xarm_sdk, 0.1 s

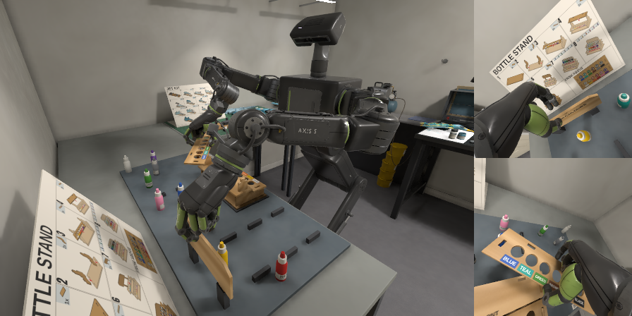R 497 -139 964, 0 0 -100, 78 -63 0, 38, tips 15 10 114, 15 82 111, 6 45 64, -10 43 57, -22 42 52. L 704 260 963, 0 0 -100, -100 0 0, 24, tips 15 -27 124, 23 -66 125, 7 -67 125, -9 -41 66, -21 -39 60. Base. Camera 850 588 1283, -53 -74 -42, -81 59 -1
right.set_servo_cartesian([496.7, -138.5, 964.0, 179.8, 0.1, 51.1])
right.set_gripper_position(335)
right.move_thumb(15.3, 10.5, 113.8)
right.move_index(15.1, 81.6, 111.3)
right.move_middle(6.0, 45.0, 63.8)
right.move_ring(-10.3, 42.6, 56.9)
right.move_little(-22.1, 41.7, 51.7)
left.set_servo_cartesian([704.4, 259.9, 963.2, -180.0, -0.1, -89.8])
left.set_gripper_position(214)
left.move_thumb(15.1, -27.2, 124.1)
left.move_index(23.5, -66.3, 125.3)
left.move_middle(6.6, -66.5, 125.2)
left.move_ring(-9.5, -40.7, 65.7)
left.move_little(-21.4, -38.9, 60.2)
base.move(0.0, 0.0, 0.0)

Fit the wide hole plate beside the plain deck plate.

right.set_servo_cartesian([490.9, -112.6, 972.7, 180.2, 0.1, 60.1])
right.set_gripper_position(201)
right.move_thumb(16.1, 34.5, 108.6)
right.move_index(18.2, 61.3, 104.5)
right.move_middle(6.0, 44.6, 64.4)
right.move_ring(-10.4, 42.8, 56.7)
right.move_little(-21.6, 41.8, 51.9)
left.set_servo_cartesian([704.4, 259.8, 963.3, -179.9, 0.0, -89.8])
left.set_gripper_position(215)
left.move_thumb(15.0, -27.1, 124.1)
left.move_index(23.5, -66.9, 125.2)
left.move_middle(6.6, -66.6, 125.2)
left.move_little(-21.1, -38.2, 59.6)
